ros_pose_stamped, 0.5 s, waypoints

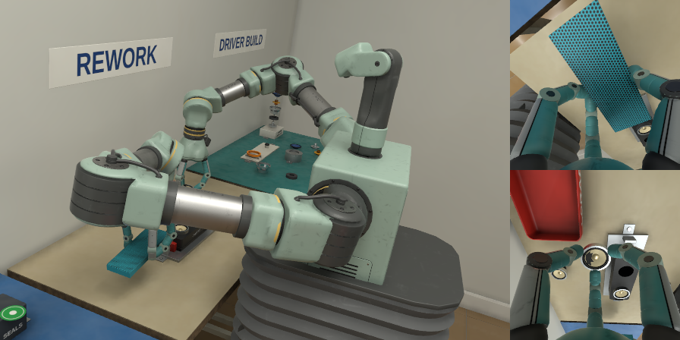R 511 -263 104, 3 1 -100, -83 56 -2, 39, tips 0 -27 147, 25 14 147, -24 14 147. L 428 105 94, 5 0 -100, 100 -8 5, 38, tips 0 56 146, 6 -11 141, -7 -11 141. Base. Camera -15 986 689, 24 -90 -35, -94 -30 14
right_pose: {position: {x: 0.5110, y: -0.2630, z: 0.1041}, orientation: {x: -0.467, y: 0.884, z: -0.002, w: 0.018}}
right_gripper: {position: 0.0391}
right_thumb: {thumb_x: 0.0000, thumb_y: -0.0268, thumb_z: 0.1470}
right_index: {index_x: 0.0247, index_y: 0.0143, index_z: 0.1467}
right_middle: {middle_x: -0.0236, middle_y: 0.0138, middle_z: 0.1467}
left_pose: {position: {x: 0.4280, y: 0.1048, z: 0.0939}, orientation: {x: 0.734, y: 0.679, z: 0.016, w: 0.017}}
left_gripper: {position: 0.0382}
left_thumb: {thumb_x: 0.0000, thumb_y: 0.0556, thumb_z: 0.1455}
left_index: {index_x: 0.0060, index_y: -0.0111, index_z: 0.1407}
left_middle: {middle_x: -0.0071, middle_y: -0.0110, middle_z: 0.1407}
base: {forward: 0.0000, left: 0.0000, turn_left: 0.000}

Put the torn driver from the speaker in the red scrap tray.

right_pose: {position: {x: 0.5907, y: -0.3623, z: 0.0855}, orientation: {x: -0.466, y: 0.884, z: -0.011, w: 0.042}}
right_gripper: {position: 0.0238}
right_thumb: {thumb_x: 0.0000, thumb_y: -0.0169, thumb_z: 0.1431}
right_index: {index_x: 0.0136, index_y: 0.0070, index_z: 0.1416}
right_middle: {middle_x: -0.0116, middle_y: 0.0068, middle_z: 0.1417}
left_pose: {position: {x: 0.4281, y: 0.1047, z: 0.0938}, orientation: {x: 0.734, y: 0.679, z: 0.016, w: 0.017}}
left_gripper: {position: 0.0234}
left_thumb: {thumb_x: 0.0000, thumb_y: 0.0096, thumb_z: 0.1322}
left_index: {index_x: 0.0052, index_y: 0.0155, index_z: 0.1316}
left_middle: {middle_x: -0.0069, middle_y: 0.0147, middle_z: 0.1317}
base: {forward: 0.0002, left: -0.0002, turn_left: 0.000}
